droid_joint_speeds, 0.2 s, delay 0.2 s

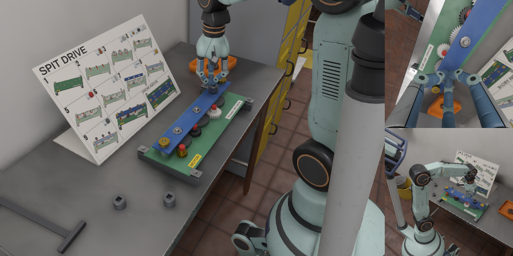R joints 25 -4 110 5 64 -26, 336 -147 1008, 0 0 -100, 100 -1 0, 0, tips 0 -8 145, 5 3 145, -6 2 145. Torso joints 164. Base. Camera 9 547 1499, 36 -65 -67, -87 -50 1

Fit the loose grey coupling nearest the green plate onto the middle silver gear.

[-0.65, -0.20, 0.35, -0.13, -0.19, 0.70, 0.67, 0.000, 0.000, 0.000, 0.000, 0.000, 0.000, 0.000, 0.000, 0.000, 0.000, 0.000, 0.000, 0.00]
